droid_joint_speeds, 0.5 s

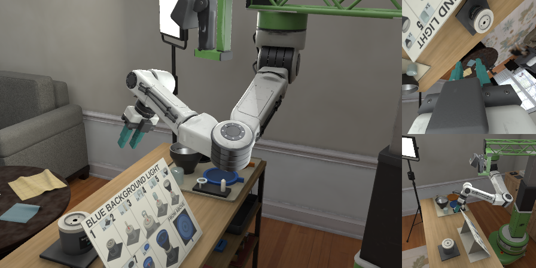R joints -113 68 81 122 -59 -85 -172, 640 334 1147, 42 24 -88, 11 94 31, 32. Torso joints 596. Base. Camera -285 984 1608, 64 -68 -36, -72 -69 1

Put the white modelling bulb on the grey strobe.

[0.39, -0.74, -0.10, 0.19, 0.59, -0.41, 0.22, 0.66, 0.001, 0.000, 0.000, 0.000]
